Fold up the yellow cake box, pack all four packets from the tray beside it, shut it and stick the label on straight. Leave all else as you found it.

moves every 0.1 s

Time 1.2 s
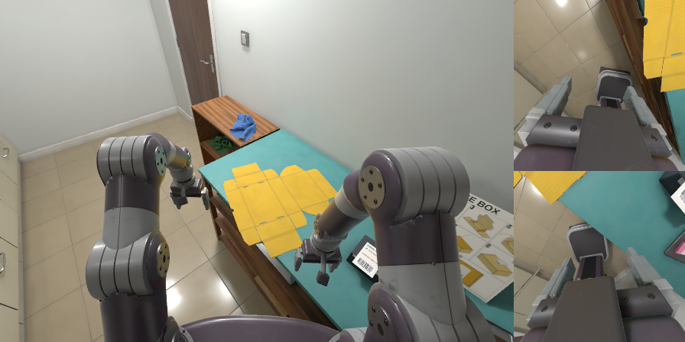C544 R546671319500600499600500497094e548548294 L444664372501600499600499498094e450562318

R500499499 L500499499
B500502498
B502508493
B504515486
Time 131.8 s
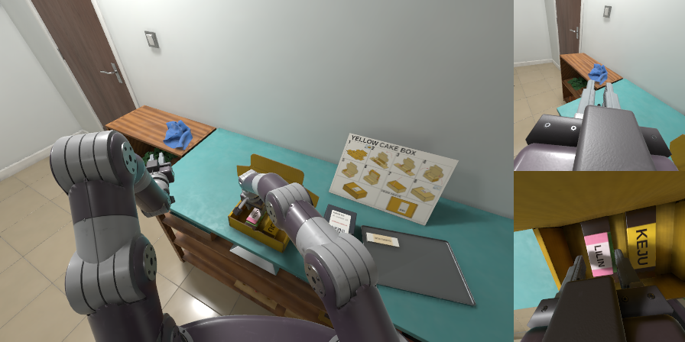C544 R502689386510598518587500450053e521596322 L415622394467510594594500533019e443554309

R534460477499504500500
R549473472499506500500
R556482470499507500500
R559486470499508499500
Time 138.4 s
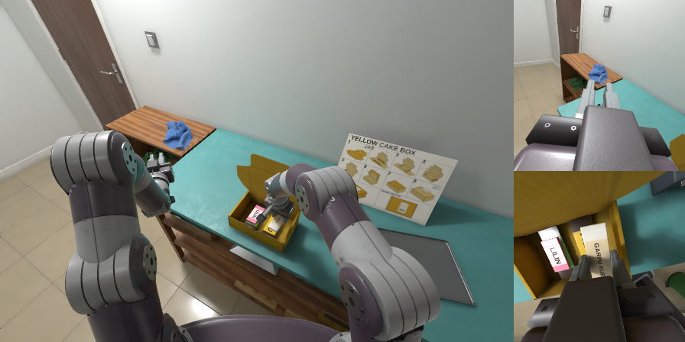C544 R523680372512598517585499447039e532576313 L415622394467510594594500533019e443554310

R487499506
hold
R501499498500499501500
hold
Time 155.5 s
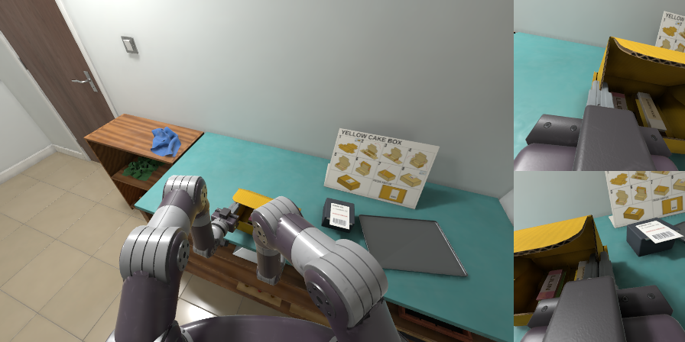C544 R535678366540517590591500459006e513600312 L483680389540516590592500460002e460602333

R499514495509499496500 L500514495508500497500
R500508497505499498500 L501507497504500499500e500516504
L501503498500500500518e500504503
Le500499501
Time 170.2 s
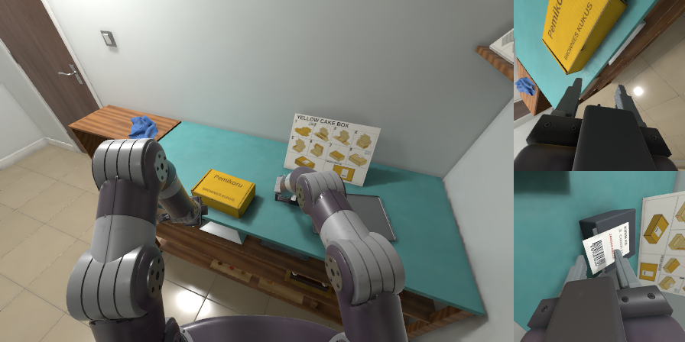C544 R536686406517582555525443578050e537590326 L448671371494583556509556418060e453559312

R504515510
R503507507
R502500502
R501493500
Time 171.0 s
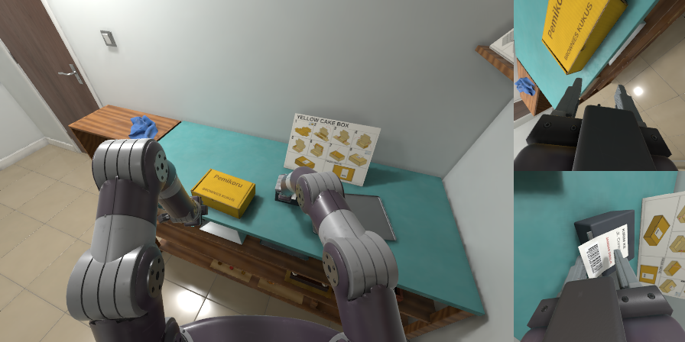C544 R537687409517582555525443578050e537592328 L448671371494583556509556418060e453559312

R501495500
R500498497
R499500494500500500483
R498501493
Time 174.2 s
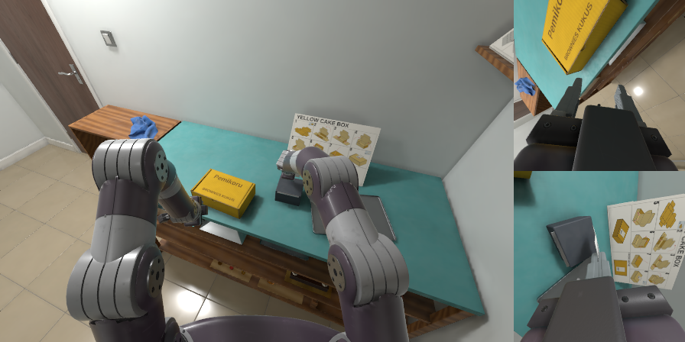C544 R539660416519577561522436574000e538577324 L448671371494583556509556418060e453559312

R500499499
hold
hold
hold
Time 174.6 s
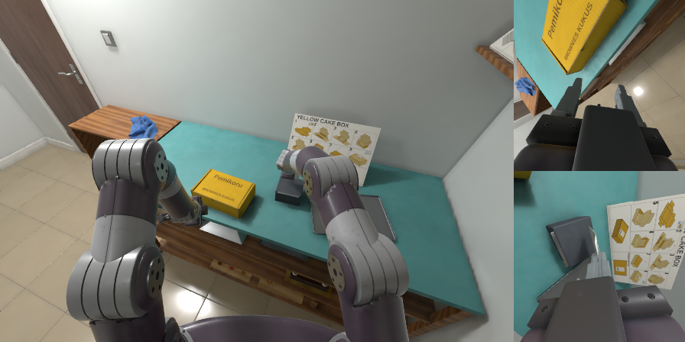C544 R539660416519577561522436574000e538577323 L448671371494583556509556418060e453559312

hold
R500499498
hold
hold
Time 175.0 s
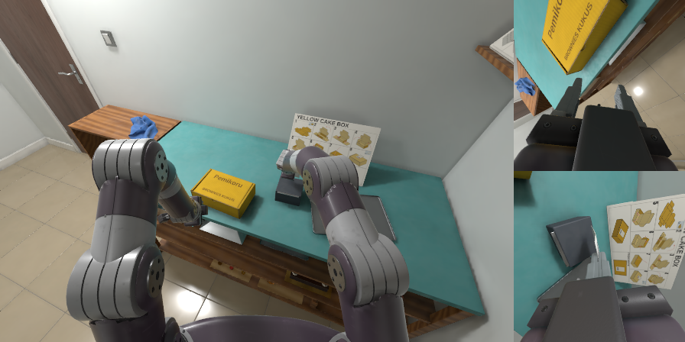C544 R539660416519577561522436574000e538577323 L448671371494583556509556418060e453559312

hold
R506495472500508501500
R512491444498516501500
R515487432498519502500
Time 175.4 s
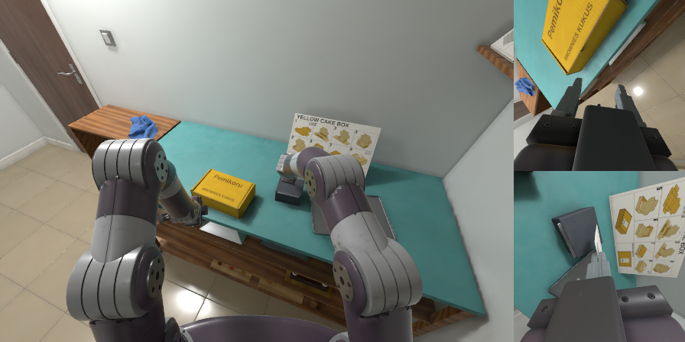C545 R541658404525577558531437571000e538570316 L448672371494583555509556417060e453559311

R516488432497519502500
R516490433496519502500
R515491437496519501500
R509494460497512501500
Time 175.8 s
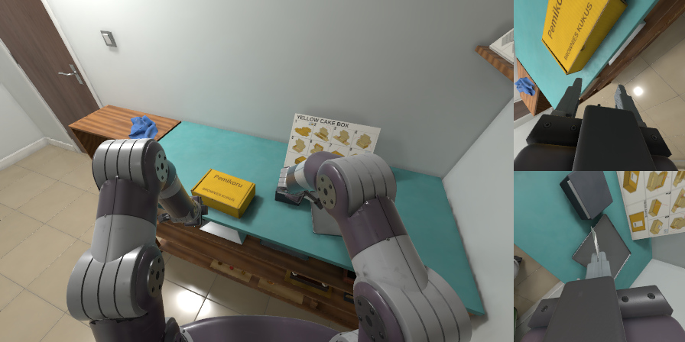C544 R547654378537580548550440562000e539559302 L448671372494583555509556417060e453559312

R504498484
hold
hold
R500499499500501500500
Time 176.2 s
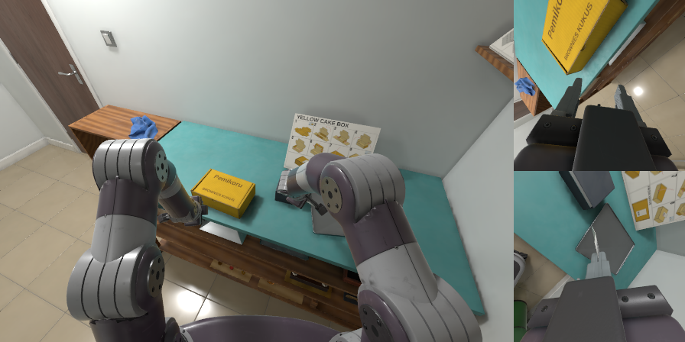C544 R548653374538581545553441561000e539557300 L448672371494583555509556417060e453559312

hold
hold
L501498498
hold
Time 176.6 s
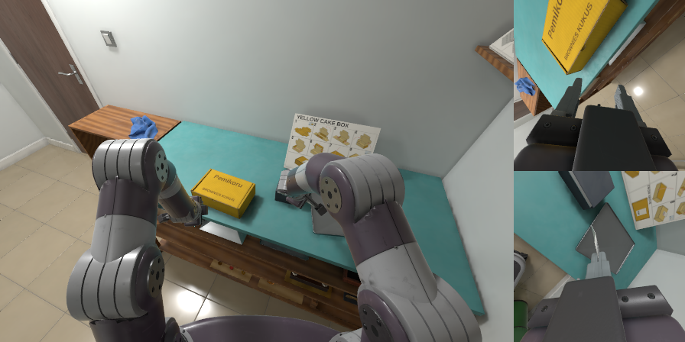C544 R548653374539581545553441561000e539557300 L448671371494583556509556418060e453559312

hold
hold
B503502504
B511510515
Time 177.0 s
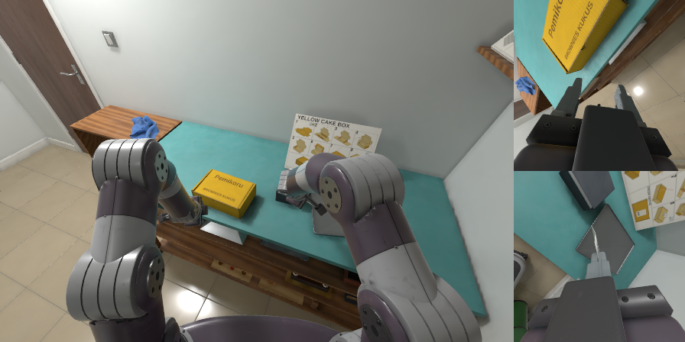C544 R548653374539581545553441560000e539557301 L448671372494583556509556418060e453559313

L499500500 B522520530
B531529544
B538536555
B542540559
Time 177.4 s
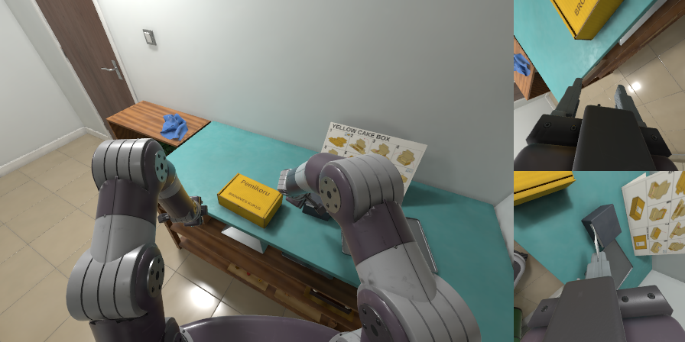C544 R548653374539581545553441561000e541558297 L447671371494583555509556418060e456559311

B542539559
B536534552
B528527541
B519518527
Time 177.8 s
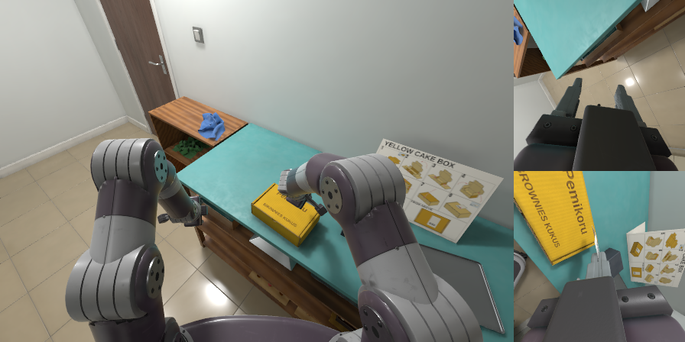C545 R549653373539581544553441561000e542557297 L448672370494583555509556417060e456558310

hold
hold
hold
hold
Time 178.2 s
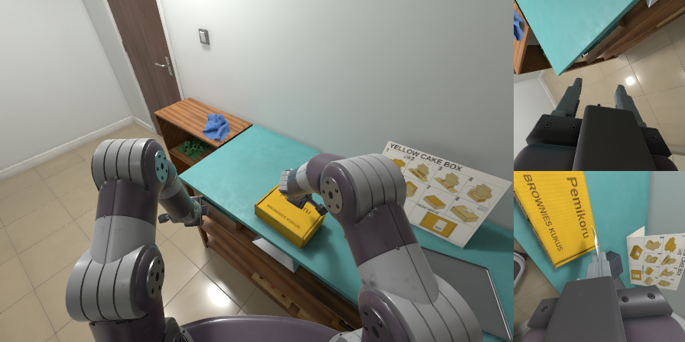C544 R548653374539581545553441560000e538557301 L448671371494583556509556418060e452558312

hold
R498500501
hold
hold
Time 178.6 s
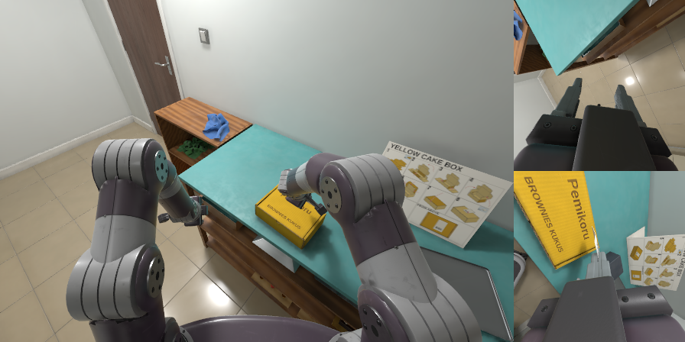C544 R548653374539581545553441561000e539557300 L448671371494583555509556418060e453559312

hold
hold
R490510514
R481521529500501500500
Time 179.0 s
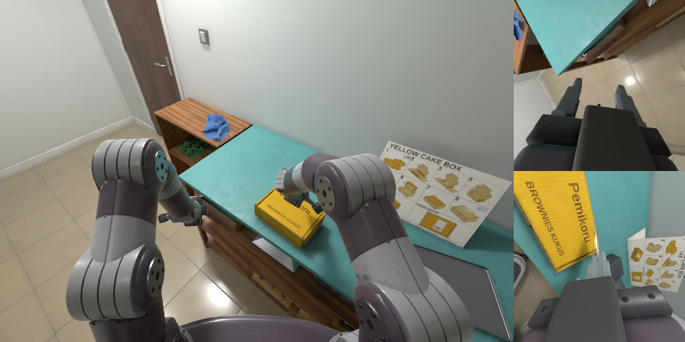C544 R545656378539581544554441561000e537559303 L448671371494583556509556418060e453559313

R478526534
R479525531
R484521515
R489517499
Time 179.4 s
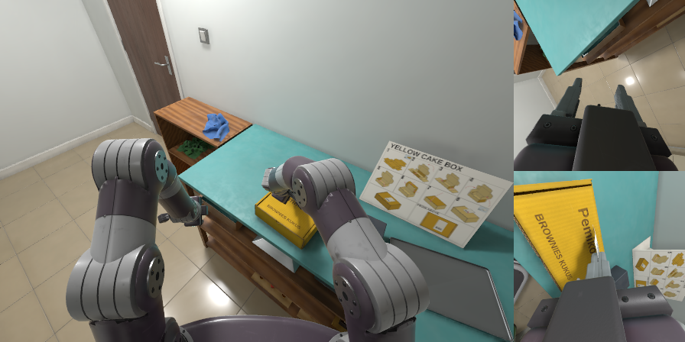C545 R538667387540581543554441560000e532571313 L448671371494583555509556418060e453559311

R491515490
R490514488500500500500
R490516488
R491518490500500501500
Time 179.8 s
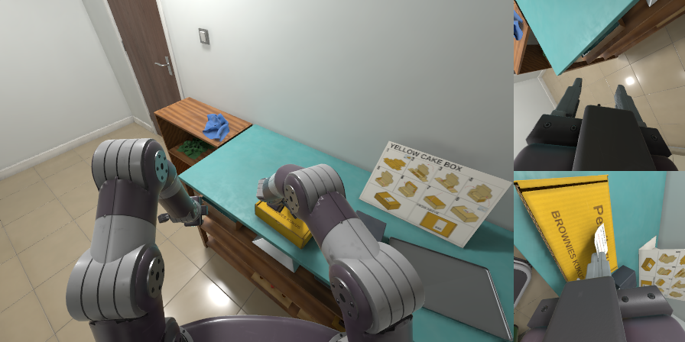C544 R534674383540581544554441560000e528575314 L448671371494583556509556418060e453559312

R493519491
R495519492
R496519493
R496518494500500500512
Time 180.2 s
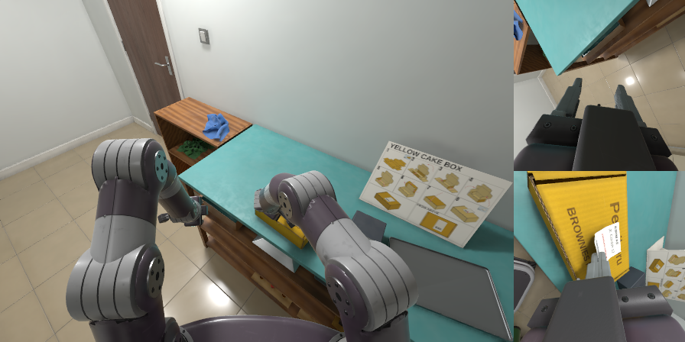C544 R531682380539581544554441560002e526580315 L448671371494583556509556418060e453559312

R497511496
hold
hold
hold
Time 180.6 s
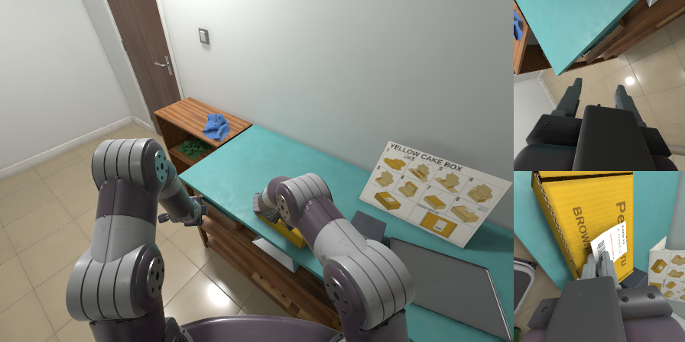C544 R531684380539581544554441560012e525582315 L448671371494583556509556418060e453559312

R499499497
R496498494
R491494489498500502500
R489491486496500503500
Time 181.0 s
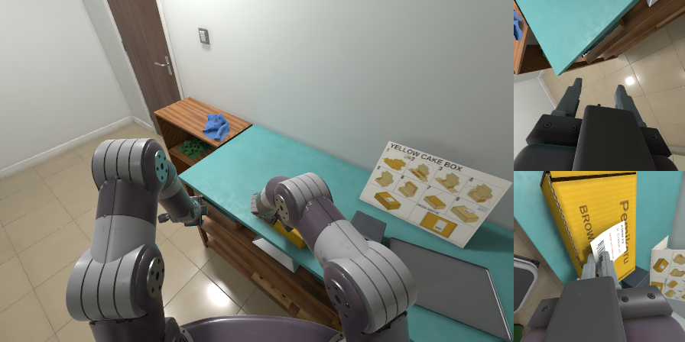C544 R528683377538582542555443561012e524581313 L448671371494583555509556418060e453559312

R492493490497500503500
hold
hold
hold
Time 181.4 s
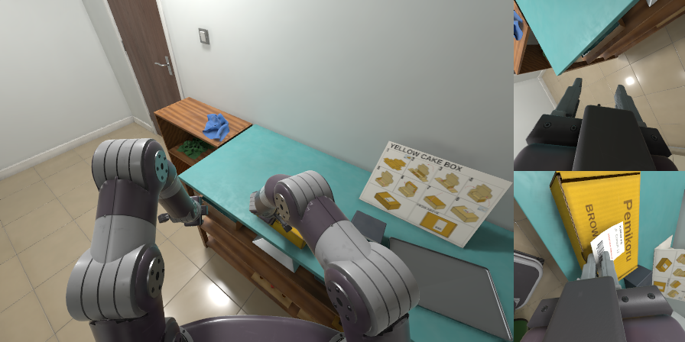C544 R526682375536584541556446562012e524578313 L448671371494583556509556418060e453559312

hold
hold
R509499507491500508496
R518500516482500516494
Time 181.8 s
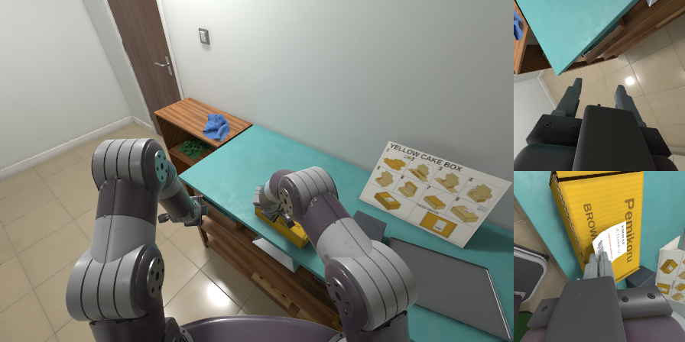C544 R529681378530590533560456566002e526578315 L448671371494583556509556418060e454559312

R523504523479500519500
R523510523479500519495
R518514519482499518500
R513516514486499515500
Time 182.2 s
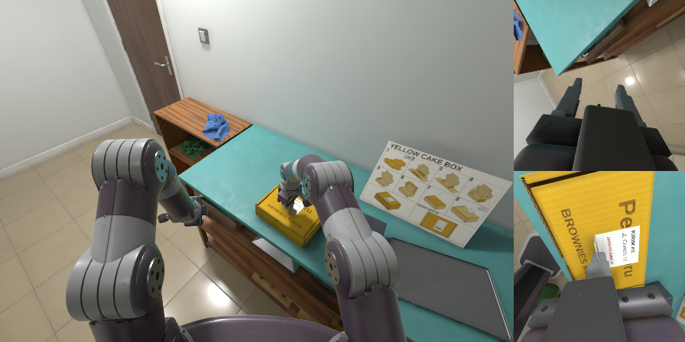C544 R536686386505600504567494574000e540584327 L448671371494583556509556418060e453559312

R508515508492500509500
R504516501
R502517500
hold
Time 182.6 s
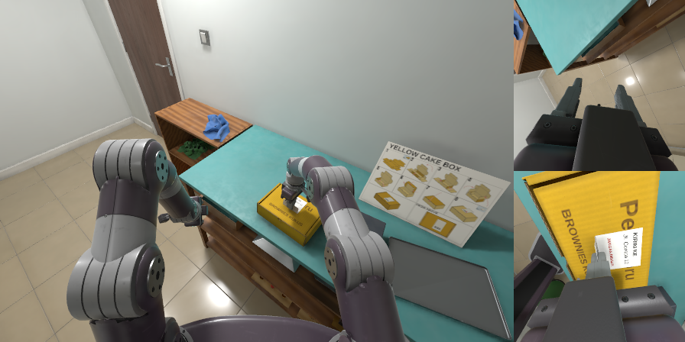C544 R538687390500600500567500574000e544591334 L448671372494583556509556418060e454559314

R502518499
hold
R502517499
R502511499
R502506499
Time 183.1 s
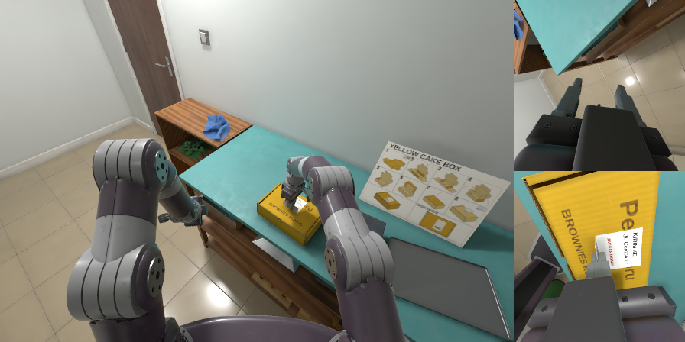C544 R538686389500600500567500574000e544590333 L448671372494583556509556418060e453559314

R502504499
R502502499501500500536
hold
hold
